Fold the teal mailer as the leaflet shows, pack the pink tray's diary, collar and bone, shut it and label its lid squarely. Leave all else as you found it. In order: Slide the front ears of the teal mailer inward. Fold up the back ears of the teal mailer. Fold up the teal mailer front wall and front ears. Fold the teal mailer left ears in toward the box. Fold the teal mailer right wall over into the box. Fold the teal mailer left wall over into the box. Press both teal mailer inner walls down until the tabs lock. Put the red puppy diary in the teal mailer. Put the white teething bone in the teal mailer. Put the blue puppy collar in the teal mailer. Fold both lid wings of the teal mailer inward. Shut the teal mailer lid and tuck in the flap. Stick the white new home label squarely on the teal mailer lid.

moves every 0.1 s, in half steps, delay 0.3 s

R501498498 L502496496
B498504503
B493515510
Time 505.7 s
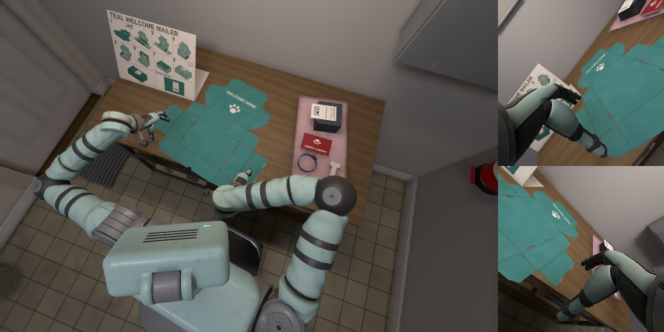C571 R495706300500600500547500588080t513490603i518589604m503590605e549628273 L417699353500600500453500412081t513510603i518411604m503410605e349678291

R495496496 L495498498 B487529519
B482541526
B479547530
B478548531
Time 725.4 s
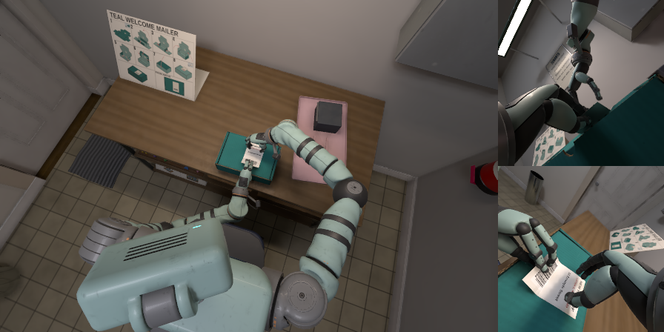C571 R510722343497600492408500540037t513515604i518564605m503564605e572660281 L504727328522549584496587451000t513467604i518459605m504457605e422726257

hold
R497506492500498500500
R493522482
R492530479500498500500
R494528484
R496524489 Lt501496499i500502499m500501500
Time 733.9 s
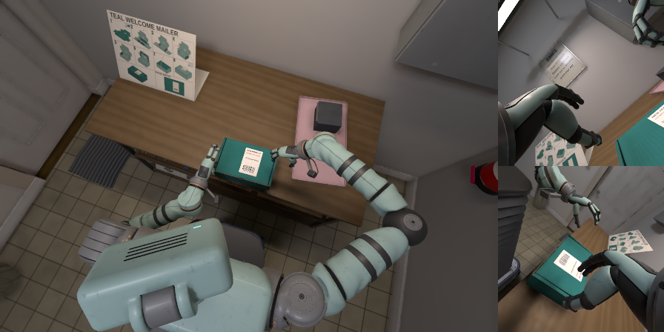C571 R534703321497600492408500539052t513507604i518571605m503572605e595644258 L472704328528560575482580443060t512497605i518425606m503425605e389721258

done
